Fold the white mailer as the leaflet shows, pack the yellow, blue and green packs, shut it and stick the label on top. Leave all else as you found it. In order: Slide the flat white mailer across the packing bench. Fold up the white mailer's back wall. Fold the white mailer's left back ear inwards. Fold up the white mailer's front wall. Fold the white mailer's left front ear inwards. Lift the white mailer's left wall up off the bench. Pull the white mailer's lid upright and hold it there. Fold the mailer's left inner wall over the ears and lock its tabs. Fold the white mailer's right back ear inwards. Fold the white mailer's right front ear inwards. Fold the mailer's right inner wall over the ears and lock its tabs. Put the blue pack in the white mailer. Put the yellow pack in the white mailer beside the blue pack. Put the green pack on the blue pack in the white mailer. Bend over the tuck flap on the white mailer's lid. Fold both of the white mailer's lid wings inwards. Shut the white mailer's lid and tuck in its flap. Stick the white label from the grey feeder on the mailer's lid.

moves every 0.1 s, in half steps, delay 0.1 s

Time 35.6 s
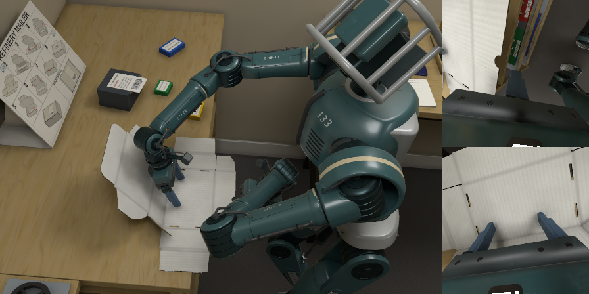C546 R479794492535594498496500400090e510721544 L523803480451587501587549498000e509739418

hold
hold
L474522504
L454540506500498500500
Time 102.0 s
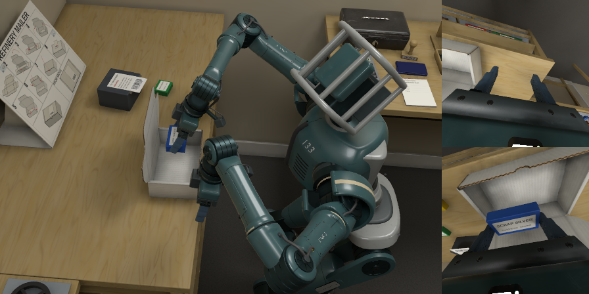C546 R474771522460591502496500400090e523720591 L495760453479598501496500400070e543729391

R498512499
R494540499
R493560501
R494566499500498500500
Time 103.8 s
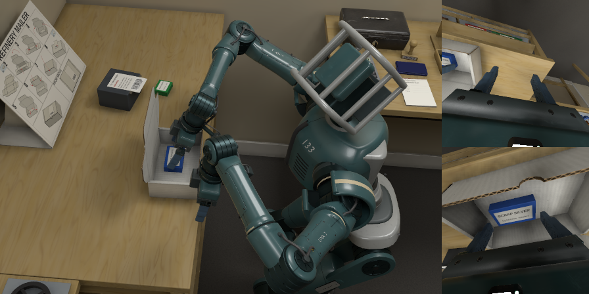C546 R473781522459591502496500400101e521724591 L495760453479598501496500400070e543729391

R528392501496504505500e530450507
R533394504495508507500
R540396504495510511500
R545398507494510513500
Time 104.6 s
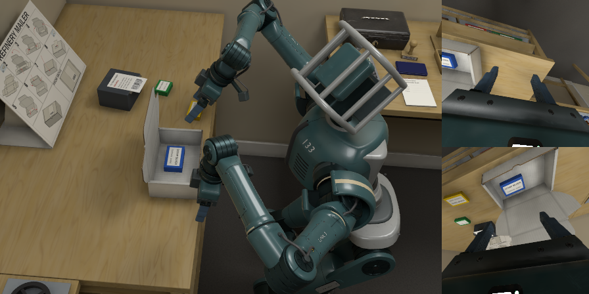C546 R488739526447585503478489403093e536706596 L495760453479598501496500400070e543729391

R509494543492536499492 L500500500
R504510545493538495500
R497524547494538493492
R496530544492538492500
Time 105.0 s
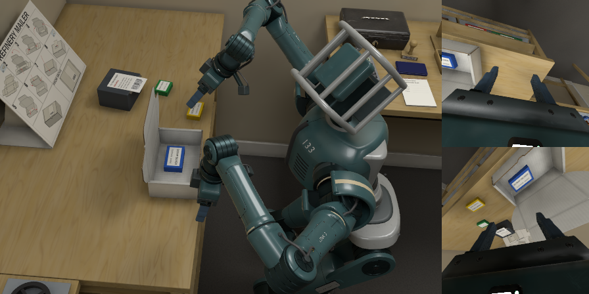C546 R489741536452587512452486413077e539706600 L495760453479598501496500400070e543729391

R495534546492538492500
R495534546495538491500
R494536543495538491500
R494536543493538490500
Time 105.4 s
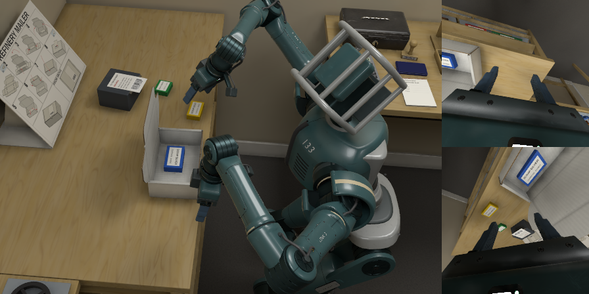C546 R488748545462590520430485431077e538709603 L495760453479598501496500400070e543729391

R496536544493538490500e501512518
R494536543492536492500e502510516
R495534541494536493500
R497534542493538490500
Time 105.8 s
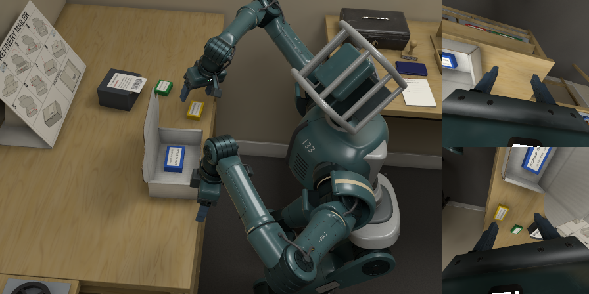C546 R487756554473593524413487453077e538711607 L495760453479598501496500400070e543729391

R497534542493538490500
R494534543494538493500
R495536541495536491500
R495534541493536490500
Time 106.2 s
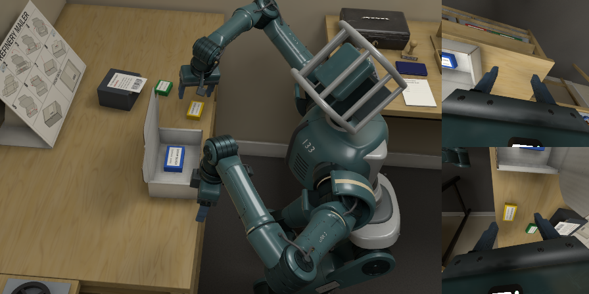C546 R486762562485596525403491477077e538715609 L495760453479598501496500400070e543729391

R495534541492538492500
R495534541494538493500
R496534540495536491500
R496532538493534490500
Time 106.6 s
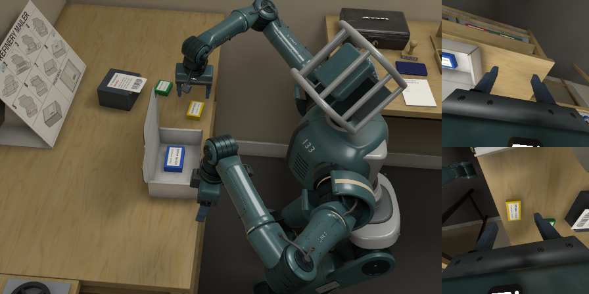C546 R485770572499597523400498507077e538720614 L495760453479598501496500400070e543729391

R498520523495522496500
R499508508
hold
hold
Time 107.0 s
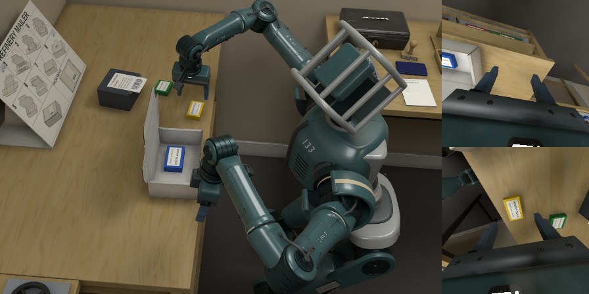C546 R485773575503598520402500517077e538722616 L495760453479598501496500400070e543729391

R503532508500500500500e504504506
R506566516500502500500
R506582520
R505576518500502500500
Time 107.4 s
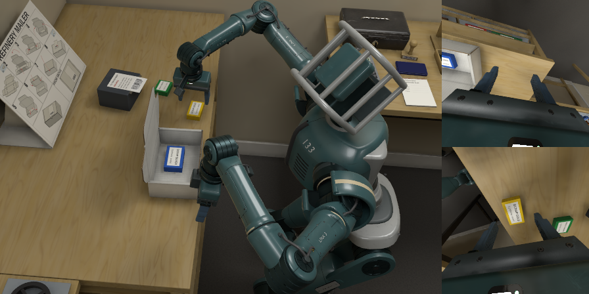C546 R486782577504598520402500518077e539724617 L495760453479598501496500400070e543729391

R505560513
R502542510
R500522504
hold
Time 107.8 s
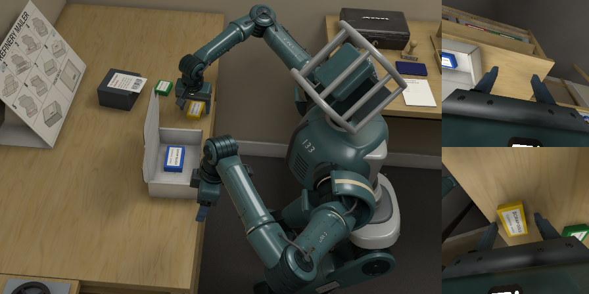C546 R487794580504598521402500518077e538730620 L495760453479598501496500400070e543729391

R500500500
R500500500500500500492
hold
hold
R500500500500500500492
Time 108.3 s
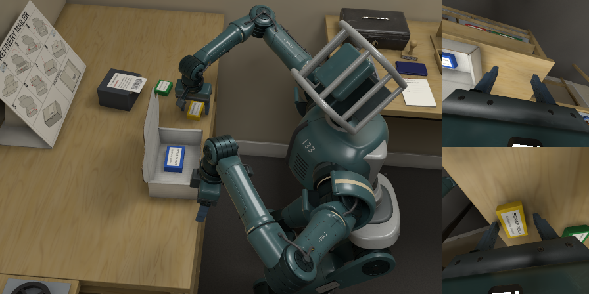C546 R487794580504598520402500518069e538730621 L495760453479598501496500400070e543729391

hold
R500500500500500500492
hold
R500500500500500500492
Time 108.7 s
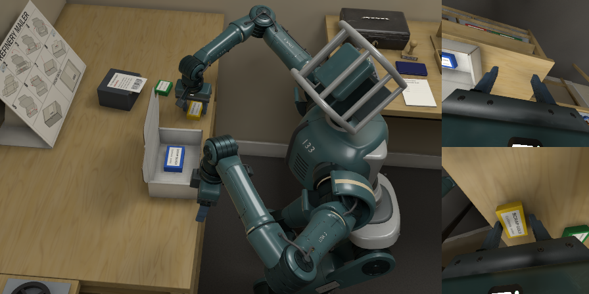C546 R487794580504598521402500518053e538730621 L495760453479598501496500400070e543729391

hold
R500500500500500500492
hold
R500500500500500500492
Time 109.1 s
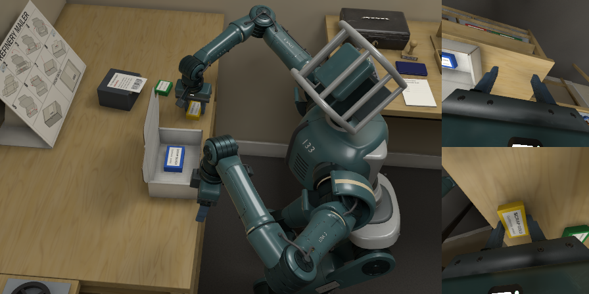C546 R487794580504598521402500518045e538730621 L495760453479598501496500400070e543729391

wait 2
R501464498
R501430494
R498402486499494502500e507458484
R499400478502486501500
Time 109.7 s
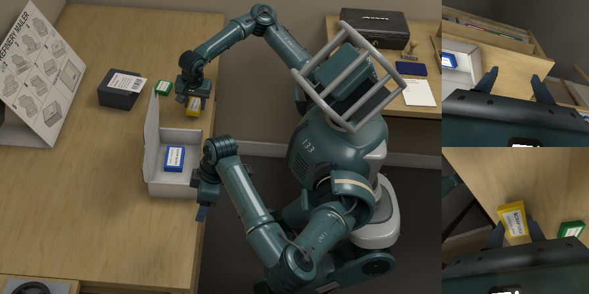C546 R486787580504598520402500519044e539728620 L495760453479598501496500400070e543729391

R501420472503476503500
R504448471505466504500
R505468474505462504500
R503476473503462503500
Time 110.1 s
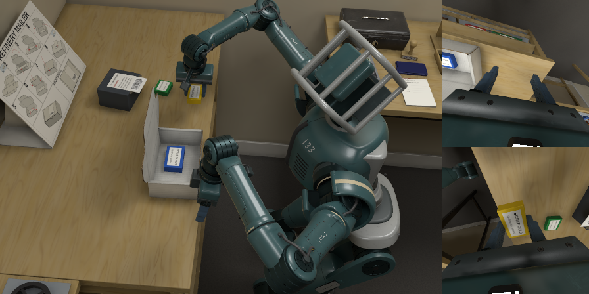C546 R487771574498597522400497502044e540721616 L495760453479598501496500400070e543729391

R503482473502462505500
R503484473504460506500
R505484474504460506500
R505482474502462505500e506488496
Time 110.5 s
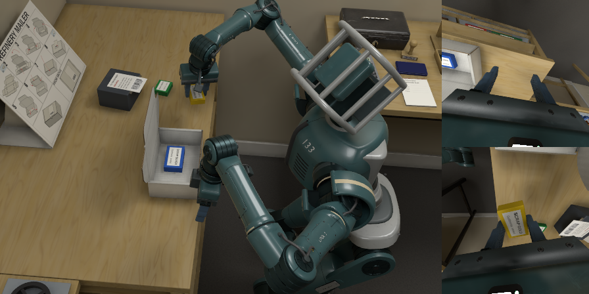C546 R487766569488597523404494473044e540719615 L495760453479598501496500400070e543729391

R503482473503462503500
R503484473505462504500
R504484471504462506500
R506484472502462505500
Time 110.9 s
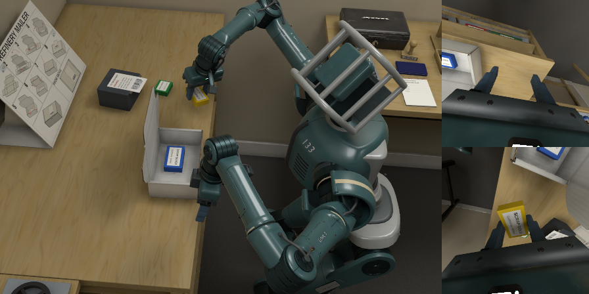C546 R488763562477595520417492444044e541717614 L495760453479598501496500400070e543729391

R506482472502462505500
R503484473503462503500
R504484471505462504500
R503486469505462504500e502492496
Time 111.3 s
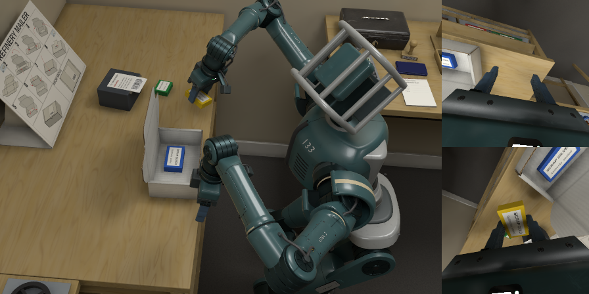C546 R489759556469594514437491423044e541717614 L495760453479598501496500400070e543729391

R503486464503460503500
R501488459503460503500
R498492451503462503500
R493496442502462501500
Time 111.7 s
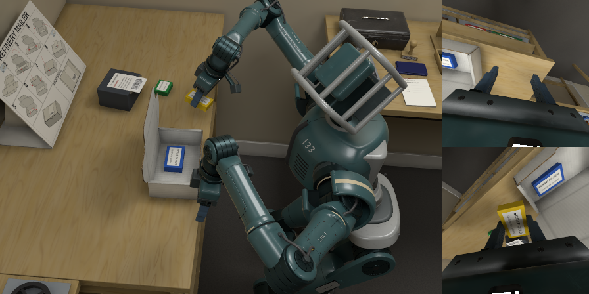C546 R490757548463593507462492408044e539716612 L495760453479598501496500400070e543729391

R482508427504466495500
R473518412503470493500e452494431
R465528401502478490500e448498416
R462534402503486488500e447506407
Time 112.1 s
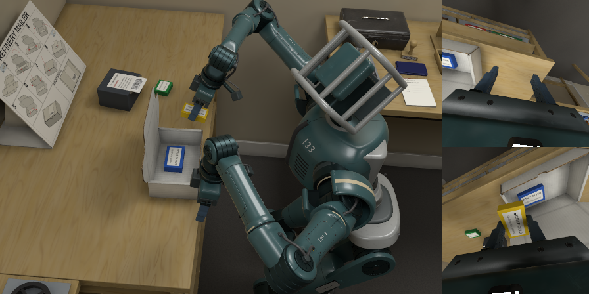C546 R486758534465594501482495402044e533715603 L495760453479598501496500400070e543729391

R460538402504488486500e448514400
R460538402503490488500
R460536402503490488500
R463534410503490488500
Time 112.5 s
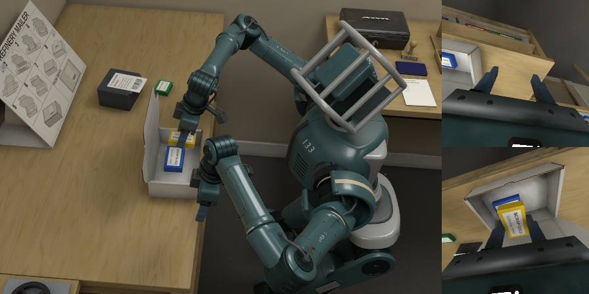C546 R478766513474597501492498400044e522718582 L495760453479598501496500400070e543729391

R478522442
R492508479
R497498501497500501500
hold
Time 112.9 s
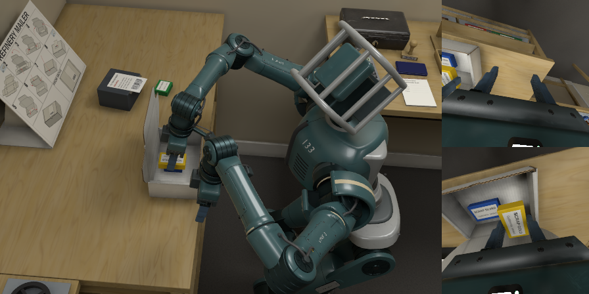C546 R473771500479598501496500400044e517722567 L495760453479598501496500400070e543729391

hold
R498526499
R496552500
R495568502
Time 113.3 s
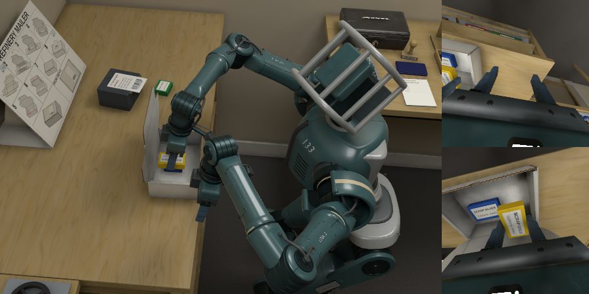C546 R473773501479598500497499400044e517723568 L495760453479598501496500400070e543729391

R495566502
R496560500
R496550500
R498536499
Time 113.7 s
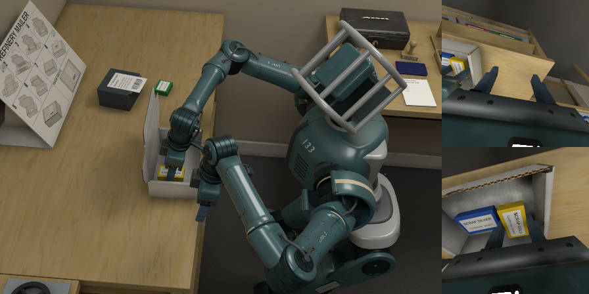C546 R471788501479598500496500400044e514731569 L495760453479598501496500400070e543729391

R500526500500500500511
R500514500
hold
hold
